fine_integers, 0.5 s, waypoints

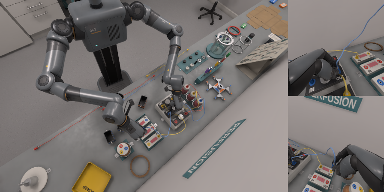R 708 -52 1037, -5 36 -93, 99 16 1, 0, tips 17 42 122, 25 62 126, 6 42 118, -14 43 56. L 672 191 892, 8 -46 -89, -99 -17 -1, 0, tips 15 -45 122, 25 -64 128, 6 -34 114, -14 -43 56. Base. Camera 809 -139 1780, -33 23 -92, 46 89 6
70788,-5153,103730,-18341,-21676,-3625,0,1748,4197,12234,2480,6171,12591,560,4177,11764,-1358,4296,5617,67150,19077,89236,21277,-18009,5268,0,1546,-4535,12167,2491,-6353,12793,560,-3399,11424,-1357,-4292,5641,0,0,0

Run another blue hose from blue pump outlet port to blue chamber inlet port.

70924,-5121,103613,-18337,-21666,-3608,0,2759,8306,9633,2177,2435,10531,560,3234,11099,-1347,4300,5609,66968,19112,87360,21297,-17961,5139,0,2561,-8849,8965,2173,-2150,10848,560,-2917,11069,-1346,-4296,5633,0,0,-3
